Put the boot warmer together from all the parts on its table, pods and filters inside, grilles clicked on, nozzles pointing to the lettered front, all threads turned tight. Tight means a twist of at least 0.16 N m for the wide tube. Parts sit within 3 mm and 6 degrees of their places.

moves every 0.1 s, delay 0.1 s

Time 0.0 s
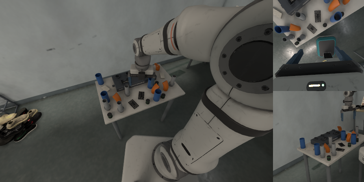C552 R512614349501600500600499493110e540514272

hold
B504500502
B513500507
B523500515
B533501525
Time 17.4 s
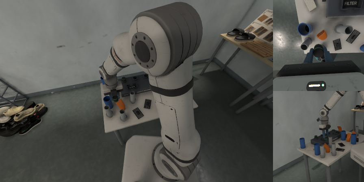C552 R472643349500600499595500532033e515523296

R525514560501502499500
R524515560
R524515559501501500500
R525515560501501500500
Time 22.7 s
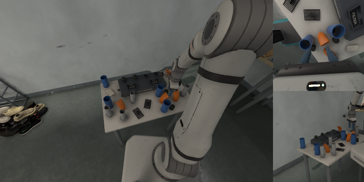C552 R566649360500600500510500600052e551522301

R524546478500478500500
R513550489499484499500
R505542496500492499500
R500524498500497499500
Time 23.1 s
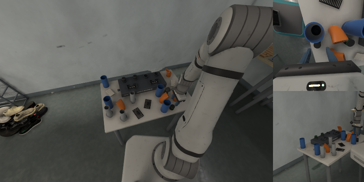C552 R575667352500600499482501598052e559526308

R500508500
hold
hold
R501515498
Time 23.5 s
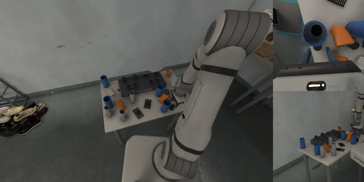C552 R575671352501600500481501598052e561529314

R502529496
R502530498
R501521499
R500510499
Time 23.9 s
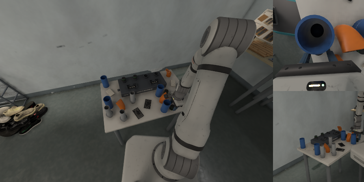C552 R575681351501600499481501598052e564535321

R500503500
hold
R500502500500500499472
hold
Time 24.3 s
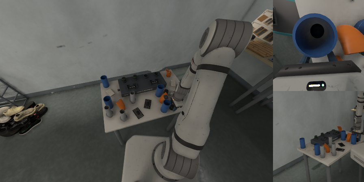C552 R575682351500600500481500598052e565537323

hold
hold
hold
hold
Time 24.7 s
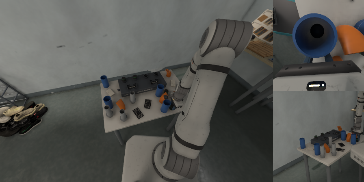C552 R575682351500600499481500598034e565537323

R501498500
R501492500
R500483500
R499475500
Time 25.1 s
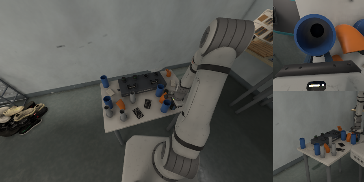C552 R575680351501600499481501598033e564536321

R500474500
R500476500500500501500
R500483500
R500492500
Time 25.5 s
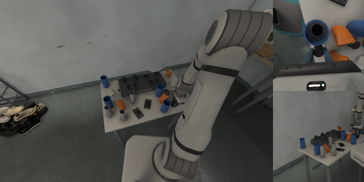C552 R575670351500600500481500598033e561529313

hold
hold
R500479500
R500457501500501500500
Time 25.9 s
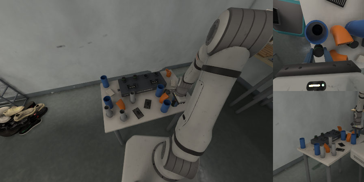C552 R575668351500600499481501598033e561528311

R497442504500508500500
R494441509500516500500
R486453523500521500500
R477471536500523500500
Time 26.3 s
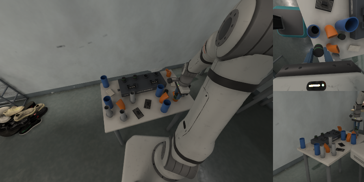C552 R574645354501600500497500600033e554519295

R470493549499525501500
R466508555499527501500
R464515556500528501500
R464517556501528500500
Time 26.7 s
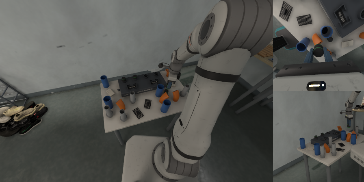C552 R561642374501600498534501594033e550523303

R465518556501528500500
R465518556501528500500
R465518557501528501500
R464518556501527501500
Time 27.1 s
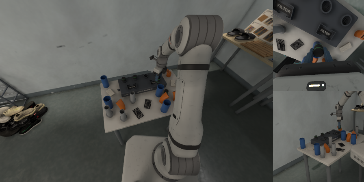C552 R546649398501600499569500572033e545534323

R465519556501527500500
R466519554501527500500
R471521546500524501500
R479522534500520501500
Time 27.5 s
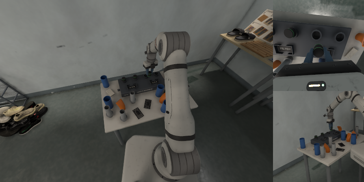C552 R532657421501600498592500540033e538551340

R489515519501511500500
R496506506501504500500
hold
hold
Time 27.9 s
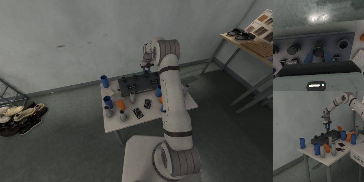C552 R528662429501600499596500526033e535561347

hold
hold
R500501500
R500503500
R500504500
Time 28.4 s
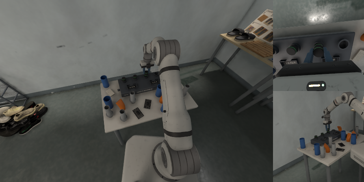C552 R528662429501600499596500526033e535561347

R500504500
R500505500
R500505500
R500505500
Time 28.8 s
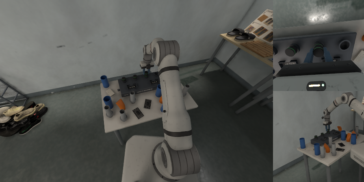C552 R528664429501600499596500526033e535562348

R500505500501500499500
R500506500
R500505500
R500506500
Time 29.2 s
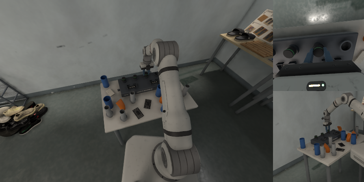C552 R528667429501600499596499526033e535563348

R500506500
R500504500
hold
R500502500500500500513
hold
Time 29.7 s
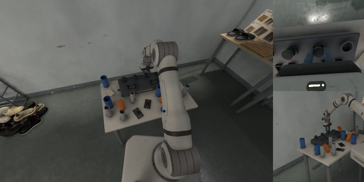C552 R528668429501600500596499526033e534564349

hold
hold
hold
hold
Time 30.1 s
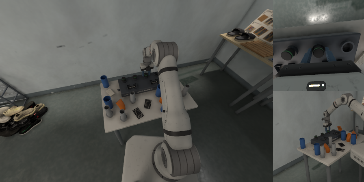C552 R528669429501600499596499526046e534564349

hold
hold
R501482499500503500500
R504466496500508500506
R515465486500516500500
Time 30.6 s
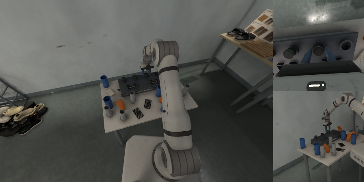C552 R528664428501600500597499523046e535563348

R528477475499524501500
R539492465500530501500
R546504458500534500500
R548512456499535500500
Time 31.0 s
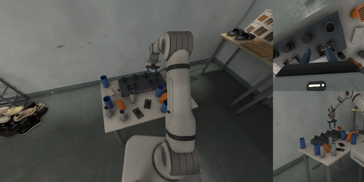C552 R541657416500600500599500486052e540550340

R547517457499535500500
R547519457499535500500
R545520458500535499500
R539521465500531499500
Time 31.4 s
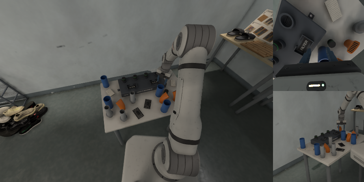C552 R561664398500600499579500438052e551543333

R529521473500524500500
R516513485499514500500
R505504495
R500500500
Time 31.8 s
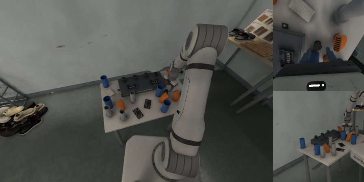C552 R571671388500600499557499418052e558542331

hold
R500501501500502500500
R499506502500514500500
R498514503500524500500
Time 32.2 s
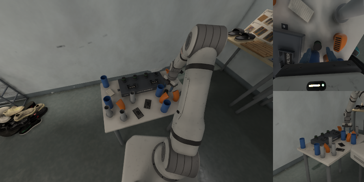C552 R571672389500600499554499416052e558542331

R499525502500521500500
R500531501500512500500
R500522500
R500508500501501500472
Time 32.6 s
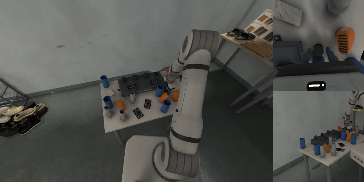C552 R571682389500600498531499405052e559548336

hold
hold
hold
hold
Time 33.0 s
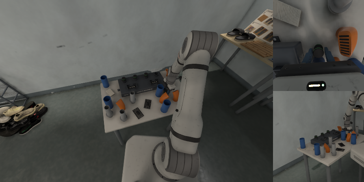C552 R571683389500600499530499405036e559549337

hold
R500498500
R500493500
R500486500
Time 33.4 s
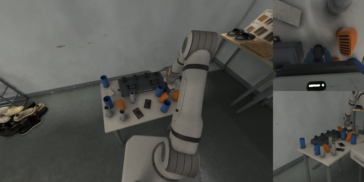C552 R571682389500600499530499405034e559549337

R500479500
R500474500
R500475500
R500479500
